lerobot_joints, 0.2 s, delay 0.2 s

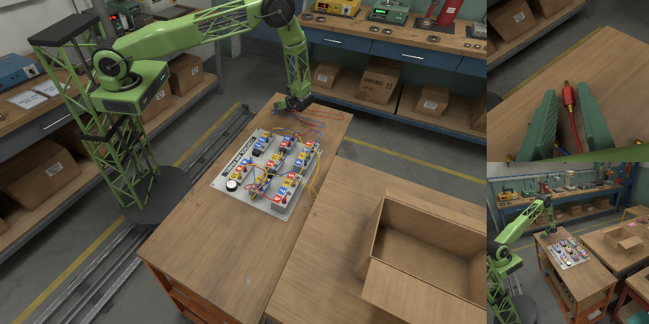R joints -14 71 93 56 64 16, 743 358 10, -54 63 -56, 76 65 0, 26. Torso joints 816. Base. Camera 768 -945 883, -12 67 -73, 99 17 0
{"j1.pos": -14.2, "j2.pos": 71.2, "j3.pos": 92.9, "j4.pos": 55.7, "j5.pos": 64.2, "j6.pos": 15.5, "grip.pos": 25, "t1.pos": 815.6, "forward.pos": 0.0, "left.pos": 0.0, "turn_left.pos": 0.0}

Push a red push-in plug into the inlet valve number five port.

{"j1.pos": -14.1, "j2.pos": 71.2, "j3.pos": 92.9, "j4.pos": 55.7, "j5.pos": 64.2, "j6.pos": 15.5, "grip.pos": 0, "t1.pos": 815.7, "forward.pos": 0.0, "left.pos": 0.0, "turn_left.pos": 0.0}
